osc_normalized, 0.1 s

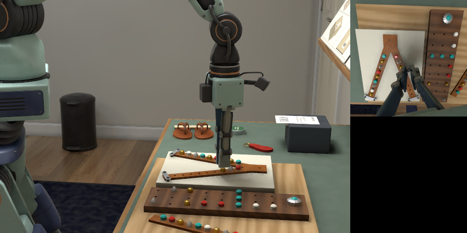R 467 -229 81, 1 -1 -100, -4 -100 1, 11. Base. Camera 119 -1340 498, 20 94 -27, 98 -21 0

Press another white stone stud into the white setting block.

[-0.021, 0.044, -0.003, -0.003, 0.001, 0.051, 1.00, 0.000, 0.000, 0.000]
